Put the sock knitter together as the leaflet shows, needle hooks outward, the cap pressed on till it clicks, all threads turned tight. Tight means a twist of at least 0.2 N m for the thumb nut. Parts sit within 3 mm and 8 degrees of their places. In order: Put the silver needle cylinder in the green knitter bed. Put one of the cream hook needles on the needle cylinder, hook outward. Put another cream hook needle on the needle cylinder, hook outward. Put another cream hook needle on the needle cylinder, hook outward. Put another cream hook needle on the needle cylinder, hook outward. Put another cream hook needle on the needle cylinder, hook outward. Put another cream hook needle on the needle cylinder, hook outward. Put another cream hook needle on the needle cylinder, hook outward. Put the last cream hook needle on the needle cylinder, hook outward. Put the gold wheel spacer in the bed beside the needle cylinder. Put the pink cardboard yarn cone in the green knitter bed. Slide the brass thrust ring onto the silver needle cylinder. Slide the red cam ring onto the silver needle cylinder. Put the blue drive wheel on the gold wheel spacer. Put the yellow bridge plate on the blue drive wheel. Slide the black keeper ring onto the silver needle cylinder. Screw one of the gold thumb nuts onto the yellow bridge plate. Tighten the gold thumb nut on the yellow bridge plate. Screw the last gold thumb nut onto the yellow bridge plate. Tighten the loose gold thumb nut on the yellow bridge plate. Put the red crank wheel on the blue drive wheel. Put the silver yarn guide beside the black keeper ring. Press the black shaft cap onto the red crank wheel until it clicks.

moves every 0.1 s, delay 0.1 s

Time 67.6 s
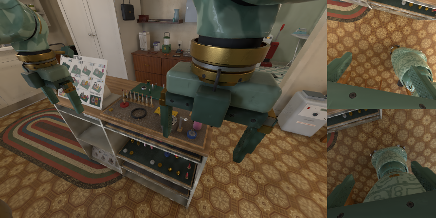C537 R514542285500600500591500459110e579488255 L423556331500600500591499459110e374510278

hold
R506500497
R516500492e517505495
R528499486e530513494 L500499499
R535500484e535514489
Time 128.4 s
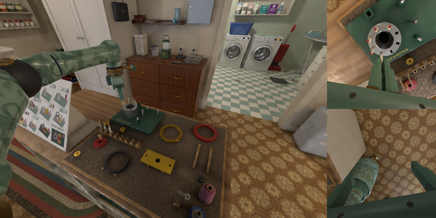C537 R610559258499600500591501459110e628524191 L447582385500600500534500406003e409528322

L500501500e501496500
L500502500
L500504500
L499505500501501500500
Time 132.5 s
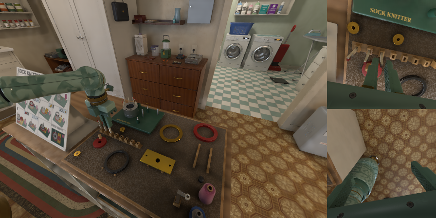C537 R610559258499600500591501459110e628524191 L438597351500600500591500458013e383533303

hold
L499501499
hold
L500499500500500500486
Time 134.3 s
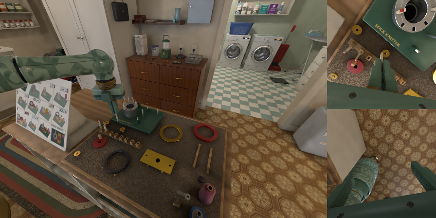C537 R610559258500600500591501459110e628524191 L446585362500600500599500512003e392525311

L519491527501464500500e528492517
L519491526501464499500e529494516
L519493526501464499500e529497515
Re501502500 L518496525501466500500e529501514
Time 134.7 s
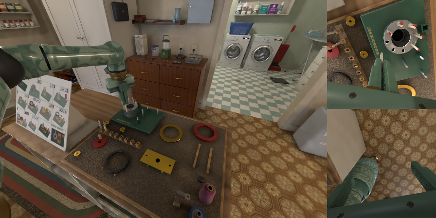C537 R610559258500600500591500459110e628524191 L455581374500600500578500563003e406519319

L516499521500470500500
L511501515501478500500
L507504510501486500500
L503502506501493500500
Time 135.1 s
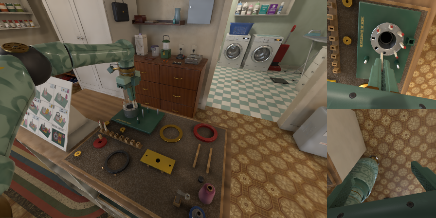C537 R610559258499600500591501459110e628525192 L461582383500600500547500588003e418520324

hold
hold
hold
L500502499
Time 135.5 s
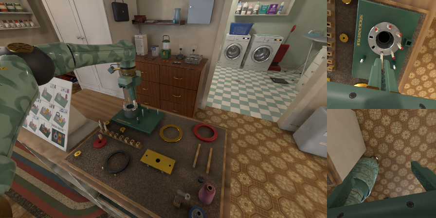C537 R610559258499600500591501459110e628525192 L462582384500600500543500590003e420520325

L501503499500499500500
L500505499
L500506499
hold
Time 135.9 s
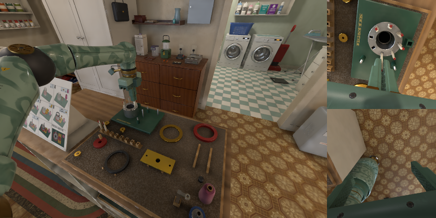C537 R610559258499600500591501459110e628525192 L462584384500600500542500591003e420521325

hold
hold
L499507500
L499514500
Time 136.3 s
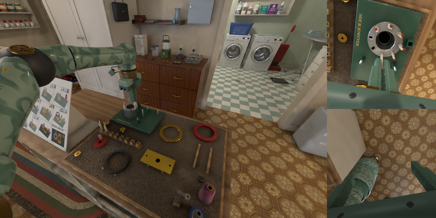C537 R610559258499600500591501459110e628525192 L462586384500600500542500591003e420522325

L499516500
L500515500
L500509499
hold
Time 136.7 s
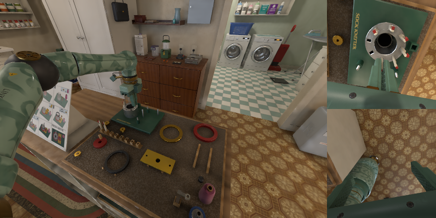C537 R610559258499600500591501459110e628525192 L462592384500600500542500591003e420525326

hold
hold
L500500500500500500510
hold
hold
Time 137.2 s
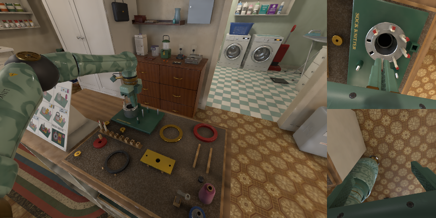C537 R610559258499600500591501459110e628525192 L462592384500600500542500591013e419525326

hold
L500496499
L500484499
L499474499500501500500
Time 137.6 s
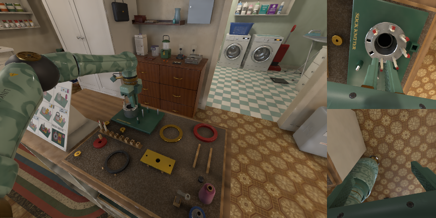C537 R610559258499600500591501459110e628525192 L462592384500600500543500591013e419525326

L495478496500506500500
L491488491500513500500
L485497485500522500500
L479502480499530500500
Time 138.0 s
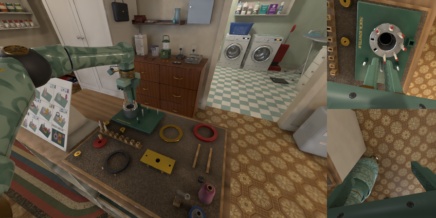C537 R610559258499600500591501459110e628525192 L459583381500600501555499583013e413522323

L476505477499534500500
L474507475500536500500
L474508475500537500500
L474508475499537500500
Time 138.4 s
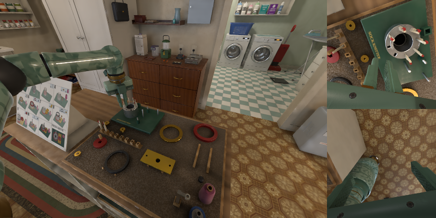C537 R610559258499600500591501459110e628525192 L450585372500600501587499550013e401525317

L474508475499537500500
L475507475500536500500
L476507476500535501500
L478508479499531501500
